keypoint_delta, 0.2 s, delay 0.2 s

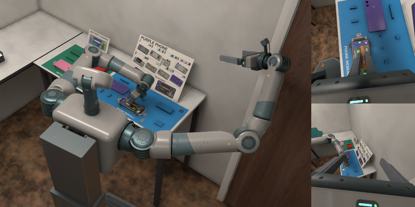R 411 944 1271, -49 44 75, 86 13 49, 128. L -75 1502 1503, -35 90 26, 60 0 80, 15. Base. Camera 1537, 4 71 70, 100 -5 0

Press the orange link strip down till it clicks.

R500500500 L500494501500500499500500499
